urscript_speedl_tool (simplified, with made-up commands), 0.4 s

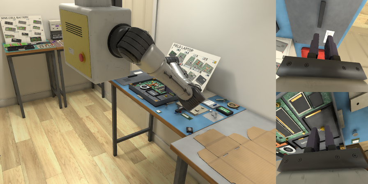R 204 557 1190, 0 100 0, 35 0 -94, 16. L -10 499 1551, 0 100 0, -56 0 83, 17. Base. Camera 624, 1 44 90, 100 -3 0

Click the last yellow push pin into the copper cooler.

right: speedl(in_tool([-0.017, -0.005, 0.003, 0.00, 0.00, -0.98]), a=5)
right: rq_move(213)
left: speedl(in_tool([0.000, 0.000, 0.000, 0.00, 0.00, 0.00]), a=5)
left: rq_move(208)
set_base([0.000, 0.000, 0.000])
